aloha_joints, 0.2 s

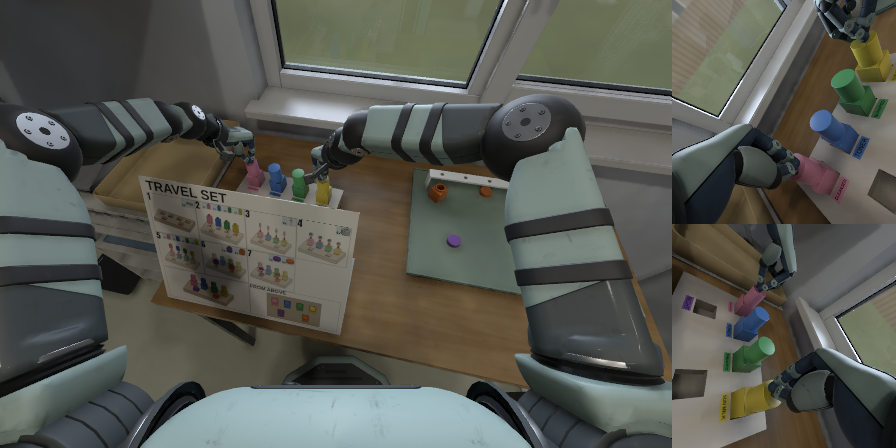R joints 111 3 53 78 34 2 -36, 593 35 885, 2 1 -100, 89 46 3, 0, tips 12 39 103, 19 39 104, 5 40 104, -9 34 52. L joints 116 23 18 68 -1 -24 -50, 654 235 886, 1 0 -100, -84 54 -1, 0, tips 13 -37 103, 19 -40 105, 6 -39 104, -9 -34 52. Torso joints 679. Base. Head 0 57. Camera 115 0 1400, 54 0 -84, 0 -100 0
[2.030, 0.403, 0.321, 1.181, -0.026, -0.422, -0.880, 0.00, 0.013, -0.037, 0.103, 0.019, -0.040, 0.105, 0.006, -0.039, 0.104, -0.009, -0.034, 0.052, 1.945, 0.058, 0.920, 1.368, 0.595, 0.040, -0.625, 0.00, 0.012, 0.039, 0.103, 0.019, 0.039, 0.104, 0.005, 0.040, 0.104, -0.009, 0.034, 0.052, 0.679, 0.000, 0.000, 0.000, 0.000, 1.000]

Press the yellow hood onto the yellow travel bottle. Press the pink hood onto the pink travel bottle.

[1.994, 0.398, 0.324, 1.154, -0.030, -0.426, -0.880, 0.00, 0.015, -0.055, 0.095, 0.017, -0.032, 0.101, 0.004, -0.032, 0.100, -0.009, -0.034, 0.051, 1.916, 0.047, 0.905, 1.342, 0.587, 0.037, -0.636, 0.00, 0.015, 0.056, 0.094, 0.017, 0.031, 0.100, 0.004, 0.032, 0.099, -0.009, 0.034, 0.050, 0.678, 0.000, 0.000, 0.000, -0.001, 1.000]
